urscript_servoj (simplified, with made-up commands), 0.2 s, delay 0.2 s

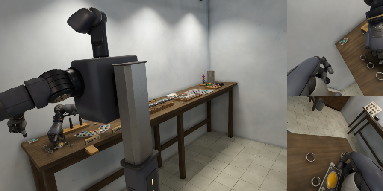R joints 46 4 -51 63 73 -87 -81, 487 42 14, 0 0 -100, -54 84 0, 30, tips 16 16 107, 16 78 108, 7 43 74, -10 40 66, -22 39 59. L joints 57 67 -71 128 45 -65 55, 471 230 152, 0 0 -100, -98 20 0, 29, tips 16 -17 107, 17 -77 108, 6 -44 74, -10 -40 66, -22 -39 59. Torso joints 780. Base. Camera -605 595 521, 58 -79 -22, -81 -58 -9
right: servoj([0.7999, 0.0760, -0.8967, 1.1040, 1.2733, -1.5171, -1.4144])
right: rq_move(175)
right: set_thumb([0.016, 0.016, 0.107])
right: set_index([0.016, 0.078, 0.108])
right: set_middle([0.007, 0.043, 0.074])
right: set_ring([-0.010, 0.040, 0.066])
right: set_little([-0.022, 0.039, 0.059])
left: servoj([1.0035, 1.1731, -1.2333, 2.2395, 0.7768, -1.1356, 0.9514])
left: rq_move(179)
left: set_thumb([0.016, -0.017, 0.107])
left: set_index([0.017, -0.077, 0.108])
left: set_middle([0.006, -0.044, 0.074])
left: set_ring([-0.010, -0.040, 0.066])
left: set_little([-0.022, -0.039, 0.059])
set_torso([0.780])
set_base([0.000, 0.000, 0.0000])

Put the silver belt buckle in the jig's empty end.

right: servoj([0.8905, 0.1343, -1.0911, 1.1016, 1.4499, -1.4029, -1.3925])
right: set_thumb([0.016, 0.016, 0.106])
right: set_little([-0.021, 0.039, 0.059])
left: servoj([1.0014, 1.1731, -1.2344, 2.2390, 0.7739, -1.1336, 0.9522])
left: rq_move(180)
left: set_index([0.017, -0.076, 0.108])
left: set_middle([0.006, -0.044, 0.073])
left: set_little([-0.021, -0.040, 0.059])
set_torso([0.781])
set_base([0.000, 0.000, -0.0005])
